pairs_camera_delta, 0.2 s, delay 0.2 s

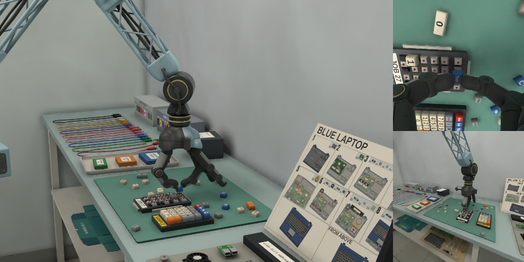R -46 154 1538, 0 97 23, 93 -8 36, 8, tips 0 -18 159, 30 112 167, 0 13 160, -30 117 164. Camera 561, -1 -97 -24

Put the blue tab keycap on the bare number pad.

position x=+0 y=+4 z=+1 rotation rx=+0.1 ry=+0.1 rz=+0.1 grip=-8 thumb thumb_x=+0 thumb_y=+3 thumb_z=-1 index index_x=+0 index_y=+0 index_z=+0 middle middle_x=+0 middle_y=-4 middle_z=-2 ring ring_x=+0 ring_y=+0 ring_z=+0
